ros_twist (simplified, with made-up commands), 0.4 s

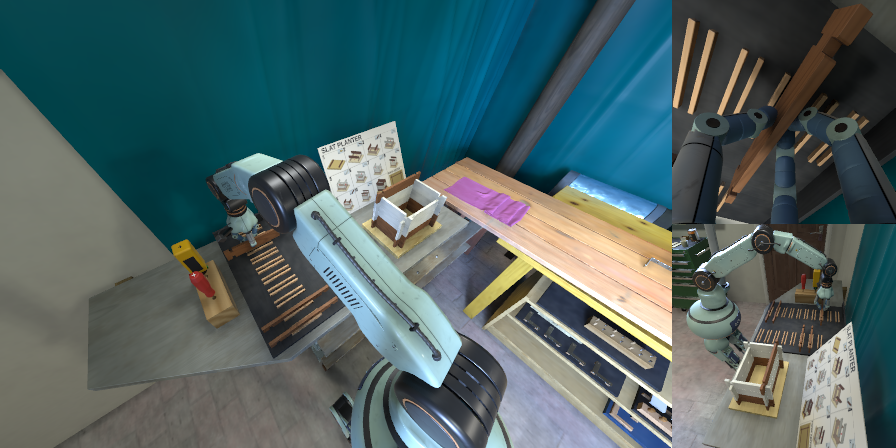R 620 114 62, 0 0 -100, 100 0 0, 2, tips 0 -15 144, 5 4 144, -4 4 144. Base. Head -36 47. Camera 36 163 691, 55 -40 -73, -59 -81 0

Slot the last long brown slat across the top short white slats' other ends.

twist: {linear: {x: -0.065, y: -0.072, z: 0.181}, angular: {x: 0.00, y: 0.00, z: 0.00}}
gripper: {position: 0.028}
thumb: {thumb_x: 0.000, thumb_y: 0.000, thumb_z: 0.000}
index: {index_x: 0.000, index_y: 0.000, index_z: 0.000}
middle: {middle_x: 0.000, middle_y: 0.000, middle_z: 0.000}
cmd_vel: {linear: {x: 0.000, y: 0.000}, angular: {z: 0.000}}
head: {pan: 0.00, tilt: 0.00}
